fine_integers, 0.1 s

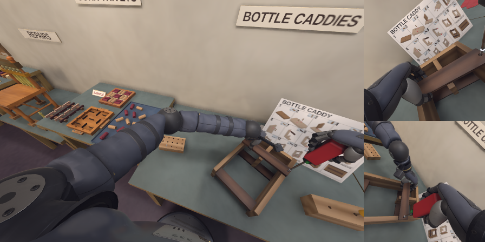R 466 -338 304, 10 4 -99, 84 54 11, 32, tips -5 22 121, 23 65 124, 6 73 125, -12 74 122, -27 68 109. L 569 -210 127, 1 -11 -99, -84 54 -7, 40, tips 15 -18 125, 21 -72 125, 4 -73 125, -13 -74 122, -27 -69 109. Base. Head 20 47. Camera 125 27 673, 64 23 -73, 34 -94 0
46613,-33758,30374,14716,26891,1274,3178,-515,2238,12099,2290,6537,12416,635,7297,12492,-1173,7390,12212,-2743,6833,10938,56925,-20966,12739,14758,-27199,1664,3996,1491,-1784,12451,2148,-7243,12511,394,-7317,12521,-1277,-7359,12202,-2718,-6871,10924,0,0,0,3462,8202

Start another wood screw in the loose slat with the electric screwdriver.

46646,-33799,30115,14718,26903,1214,1677,840,5507,11230,2103,4982,11875,543,6047,12140,-1105,7012,12097,-2735,6876,10936,56959,-21004,12745,14776,-27181,1657,2495,1738,-3782,12050,2021,-6156,12345,406,-6798,12402,-1285,-7103,12171,-2710,-6855,10922,1,0,1,3460,8202
